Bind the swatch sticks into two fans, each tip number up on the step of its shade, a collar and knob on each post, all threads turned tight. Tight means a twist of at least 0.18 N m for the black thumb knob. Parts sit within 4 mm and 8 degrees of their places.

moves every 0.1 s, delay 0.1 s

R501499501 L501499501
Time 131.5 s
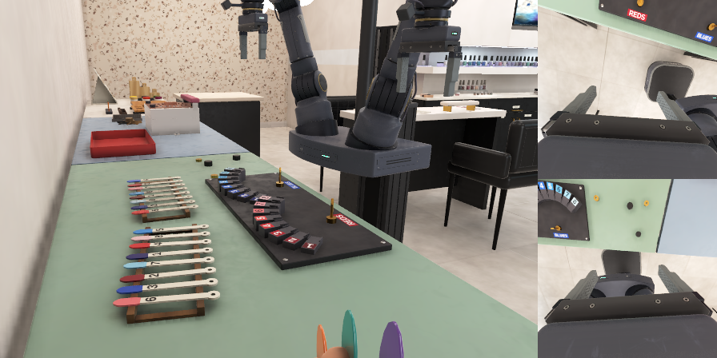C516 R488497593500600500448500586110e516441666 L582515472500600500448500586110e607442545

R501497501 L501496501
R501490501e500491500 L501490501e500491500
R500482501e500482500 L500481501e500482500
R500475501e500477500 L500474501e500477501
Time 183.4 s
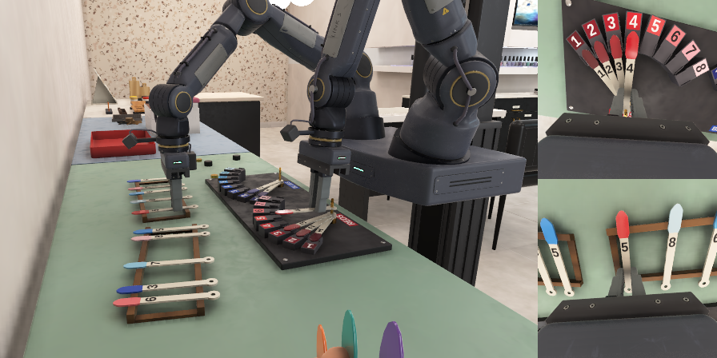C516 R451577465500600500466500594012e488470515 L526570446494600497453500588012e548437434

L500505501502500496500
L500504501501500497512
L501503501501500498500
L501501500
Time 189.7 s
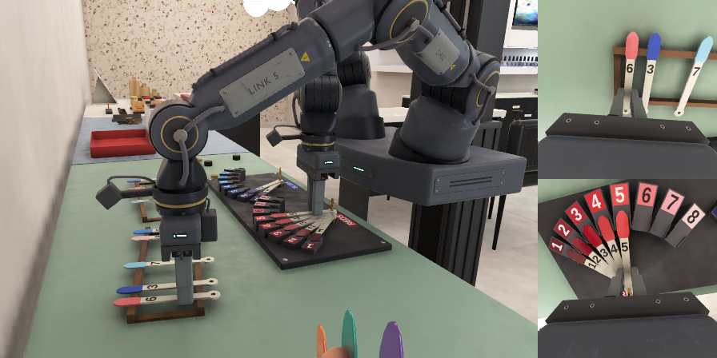C516 R525572447500600500474500596024e524450494 L473578377500600500484500599012e539480396

R500490501 L500491501
R500481502 L501482503
R498476503 L505471508e509482501
R494478506 L510465514499501500500e514473502
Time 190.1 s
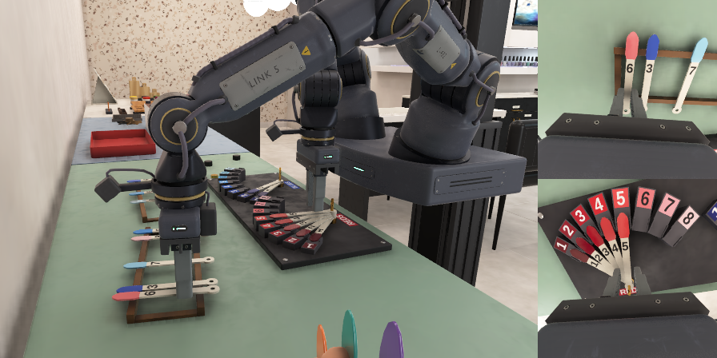C516 R525567448500600500473500596024e524446498 L473573377500600500484500599012e541475396

R485486512 L517469524499501501500
R475495518 L523478534500502502500
R465499525500499500500 L529489542500502502500
R459499528 L531496546500502502500
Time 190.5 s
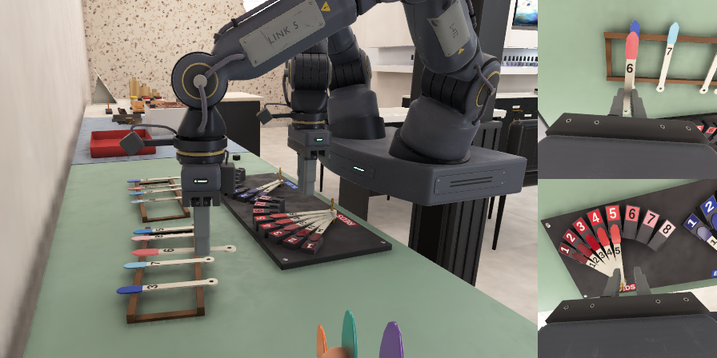C516 R517562453500600500473500596024e519444505 L481562388497600499486500599012e550460399

R457499530500499500500 L533499547500502501500
R457500530500499500500 L533499547500503502500
R457500531500499500500 L533499547500503502500
R456499531500499500500 L534499548500502502500
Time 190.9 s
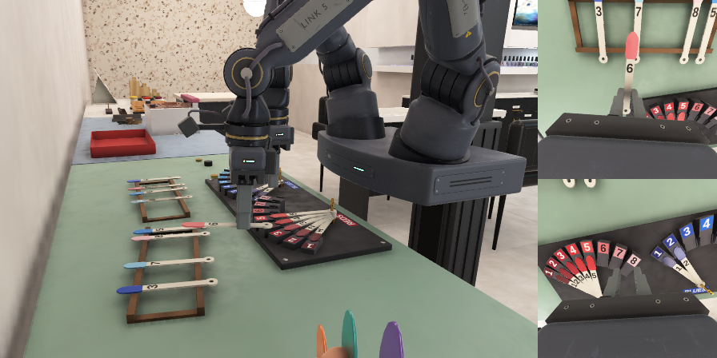C516 R500562464500600500472500596024e511443513 L493562405495600499489501599012e555451403

R455499531500499501500 L534499549500502502500e509482515
R456500530500498501500 L533500548500502502500e507484516
R457500530 L533500547501502502500
R456499531500499500500 L533500547501503502500
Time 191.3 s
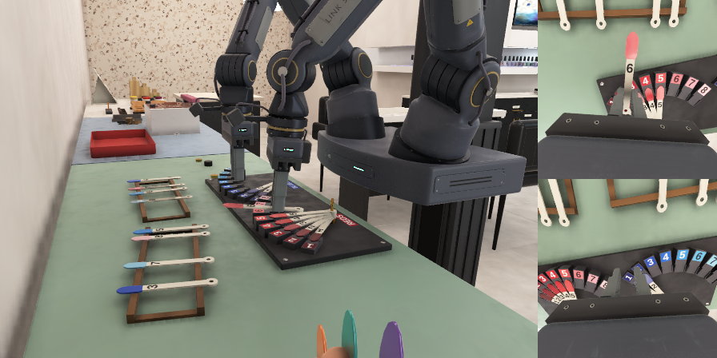C516 R479562478500600500469500595024e501446527 L509562428491600499492500600012e560440413

R457499530 L531499544500503502500
R457499530500499500500 L529500541
R456500530 L523502533500501501500
R456500529500499501500 L516504523
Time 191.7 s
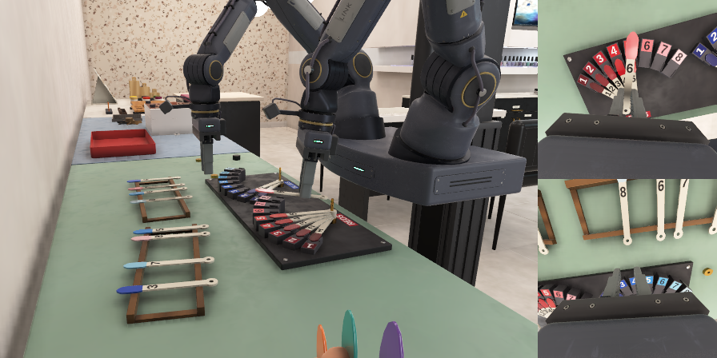C516 R463562490500600500468500595024e496448534 L520562444488599499495500600012e559436421

R457503529500499501500e483517519 L509505512
R459507528 L504504504
R465516525500499500500
R472522519
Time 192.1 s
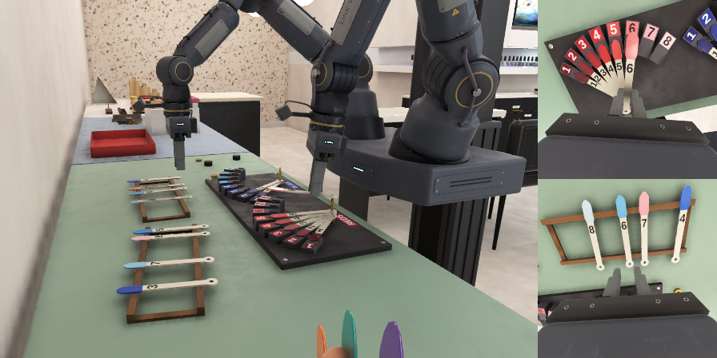C516 R444564502500600500467500594024e489455542 L524563450488599499496500600012e557435427

R483520512 L501499500
R492513506
R498506502
R500501501
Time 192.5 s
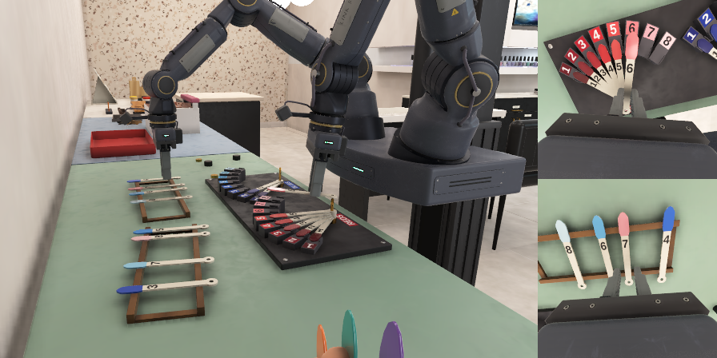C516 R435572508501600500467500594024e483463544 L525563450488599499496500600012e557435427

hold
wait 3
R501499499 L501500500
L502501499
hold
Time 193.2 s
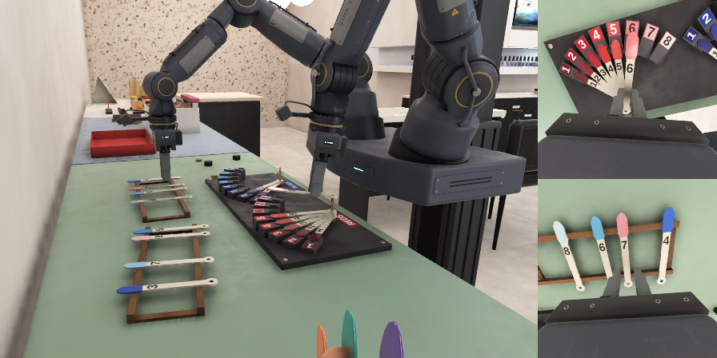C516 R435572508500600500467500594024e483463544 L525563450488599499496500600012e557435427

L501500500
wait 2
R501501500
R502504500 L501500500
R502508500 L501501500
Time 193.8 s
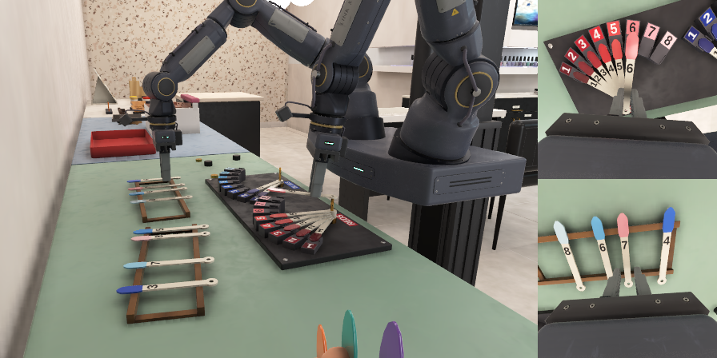C516 R435573508500600500467500594024e483463544 L525564450488599499496500600012e556435427

R501511500 L501502500
R501509500 L501503500
R501506500500500500476 L501504500
L501504500500501501500
